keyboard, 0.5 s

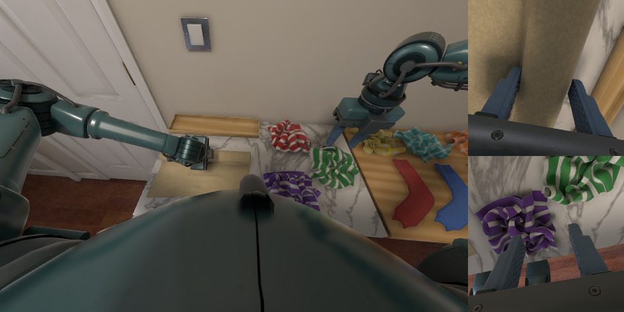R 293 324 278, 0 100 -1, 99 0 -10, 49. L -109 504 363, 6 85 52, 6 -53 85, 53. Base. Head 6 54. Camera 1376, 0 81 58, 100 0 0

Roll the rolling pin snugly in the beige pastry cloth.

L> d1 r3 w2 k9 j1 z18
